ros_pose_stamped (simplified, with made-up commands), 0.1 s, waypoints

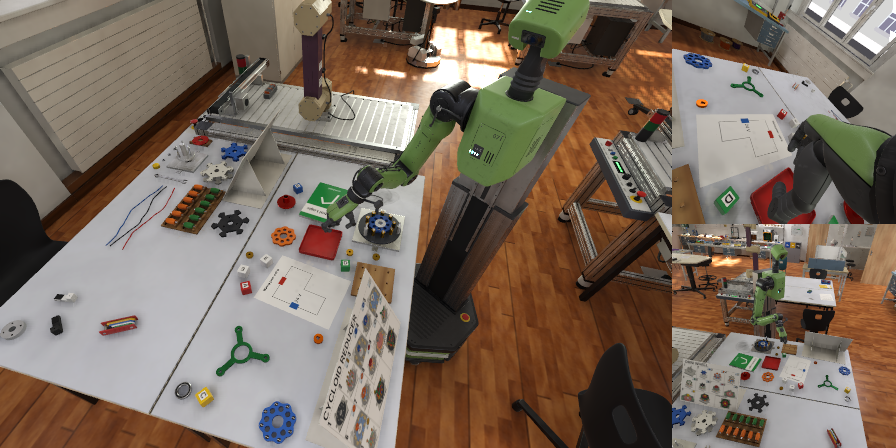R 434 -252 923, 0 0 -100, 92 -39 0, 32, tips 16 15 108, 15 80 109, 6 44 74, -10 40 66. Base. Camera 966 288 1789, -47 -49 -74, -75 67 3
pose: {position: {x: 0.4335, y: -0.2523, z: 0.9227}, orientation: {x: -0.834, y: -0.552, z: -0.001, w: 0.001}}
gripper: {position: 0.0315}
thumb: {thumb_x: 0.0158, thumb_y: 0.0151, thumb_z: 0.1080}
index: {index_x: 0.0154, index_y: 0.0797, index_z: 0.1094}
middle: {middle_x: 0.0062, middle_y: 0.0436, middle_z: 0.0739}
ring: {ring_x: -0.0099, ring_y: 0.0402, ring_z: 0.0659}
base: {forward: 0.0000, left: 0.0000, turn_left: 0.000}

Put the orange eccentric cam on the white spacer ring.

pose: {position: {x: 0.4338, y: -0.2515, z: 0.8997}, orientation: {x: -0.834, y: -0.551, z: -0.001, w: -0.002}}
gripper: {position: 0.0324}
thumb: {thumb_x: 0.0155, thumb_y: 0.0153, thumb_z: 0.1087}
index: {index_x: 0.0151, index_y: 0.0800, index_z: 0.1087}
middle: {middle_x: 0.0062, middle_y: 0.0439, middle_z: 0.0737}
ring: {ring_x: -0.0099, ring_y: 0.0402, ring_z: 0.0660}
base: {forward: -0.0003, left: 0.0000, turn_left: 0.000}
